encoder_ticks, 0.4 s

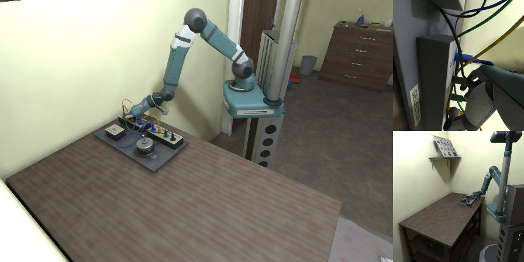R joints -14 40 120 -51 -61, 661 123 64, 77 -36 -54, 51 84 17, 26, tips 16 18 107, 16 75 107, 6 44 76. Torso joints 622. Base. Camera 327 1087 667, -2 -80 -60, -100 3 -2
1893,2505,3415,1465,1352,26,16,18,107,16,75,107,6,44,76,622,0,0,2048

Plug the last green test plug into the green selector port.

1894,2446,3424,1514,1352,26,16,18,107,16,75,107,6,44,76,622,0,0,2048
